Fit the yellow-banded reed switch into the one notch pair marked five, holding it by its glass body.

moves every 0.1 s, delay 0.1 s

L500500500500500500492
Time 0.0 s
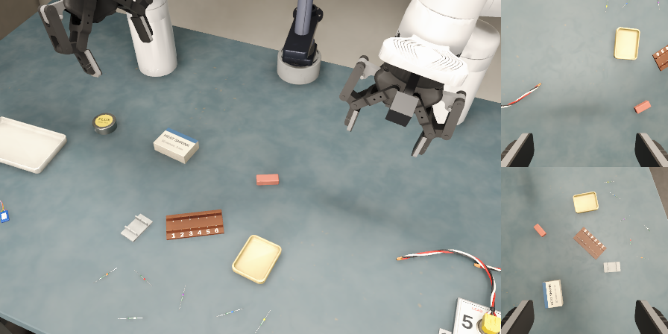C549 R457597385527595482437503423085e442498474 L545616362484599494410488542085e604499419

L496503497499500501500
L489507494498501503484
L481512490498502505500
L474516486497503507490
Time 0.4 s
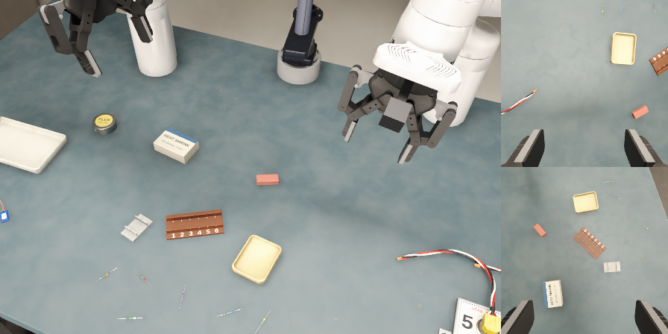C549 R457597385527595482437503423085e442498474 L540619359480598492411485544069e603500415

L469521483495503509500
L464525480493503511492
L463525479493502511500
L465524480492501510500
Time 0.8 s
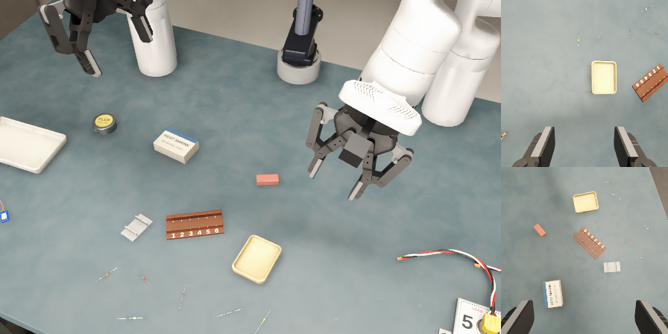C549 R457597385527595482437503423085e442498474 L525629351465593486416476549053e599504401

L468524481491501510491
L472523483491500509500
L474522483491499508491
L477522484491499507500
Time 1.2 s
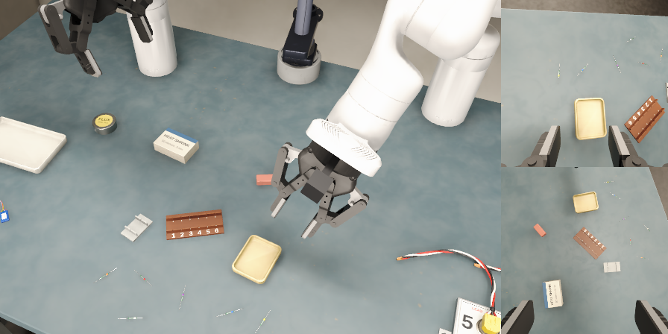C549 R457597385527595482437503423085e442498474 L512640343454585475420472553037e591510389

L482522484490499506500
L484521484489498506500
L487522486489498505492
L492521487489498503500
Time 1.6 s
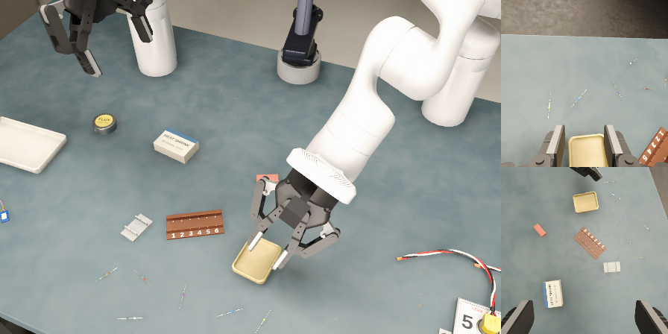C549 R457597385527595482437503423085e442498474 L504651335447575461421474555028e579518381

L495520487488497502500
L498520488487497501492
L502519490487497500500
L505517491486497499500e457526498
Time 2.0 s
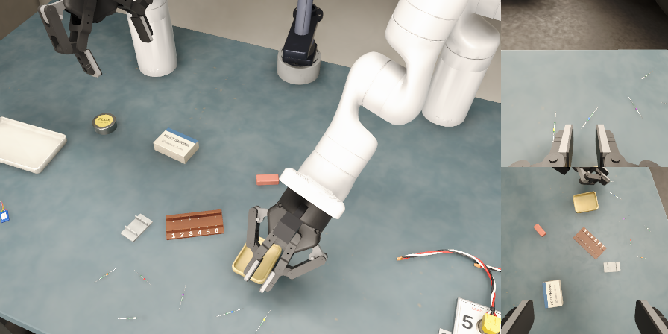C549 R457597385527595482437503423085e442498474 L503659330448566445419483556020e563528377

L507514492486497499500e457527501
L509512494487497498500
L510508496488497497500
L508506498490498497500
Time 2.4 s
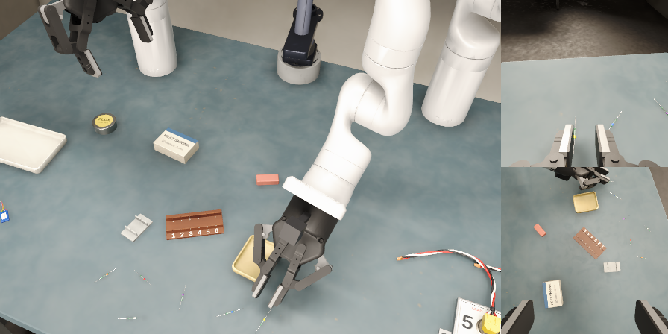C549 R457597385527595482437503423085e442498474 L507663328451557434417494556020e547539377

L506503498493499498500
L504502499496499499500
hold
L501501500499500500500
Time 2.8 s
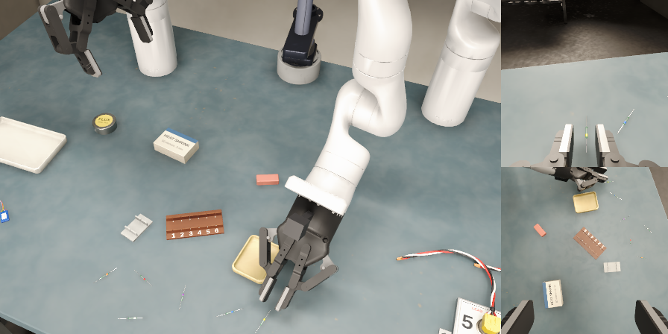C549 R457597385527595482437503423085e442498474 L508664328453553430417499555020e542543378

hold
hold
L497503497
L494506494
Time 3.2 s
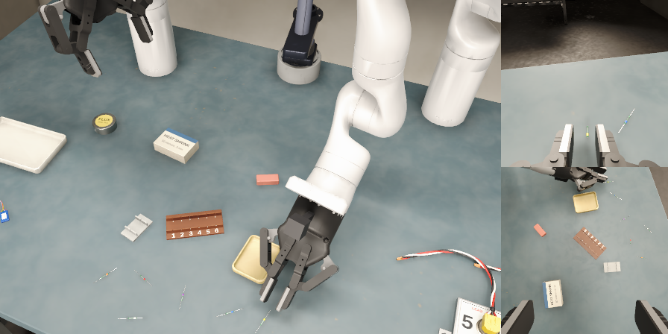C549 R457597385527595482437503423085e442498474 L508665327453553429417500555020e542544377

L494508493
L494508493
L495507495
L496504496
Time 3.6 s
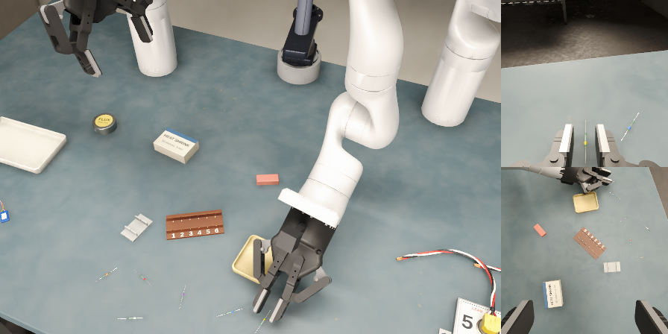C549 R457597385527595482437503423085e442498474 L505668324453553429417500555020e540547376

L498505498
L500505500
L500504500
L500503500
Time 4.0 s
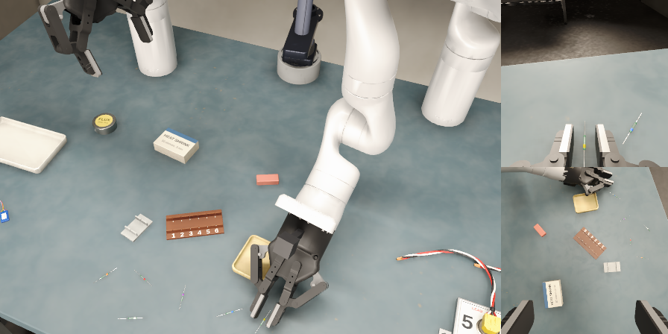C549 R457597385527595482437503423085e442498474 L505670324453553429417500555020e539549375

L500502500
hold
hold
L500502500500501500490
L500502500500501500490
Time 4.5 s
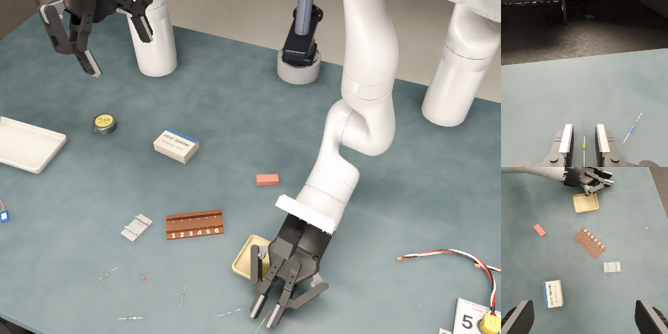C549 R457597385527595482437503423085e442498474 L505670324452552429417500556020e539550375

L500502500501500499490
L500502500501500499491
L500502500500500500489
hold
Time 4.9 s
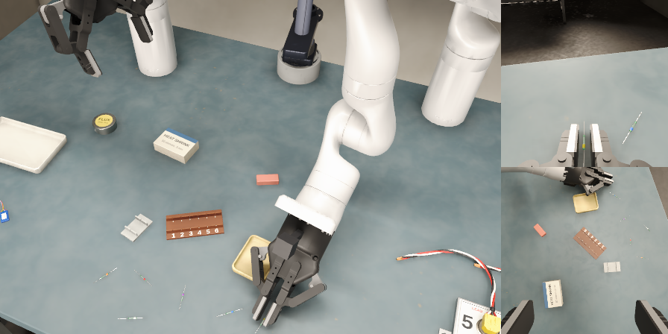C549 R457597385527595482437503423085e442498474 L505670324452553430417500556002e539549375

hold
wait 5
L500498502
L499494504
L494488511500497500500
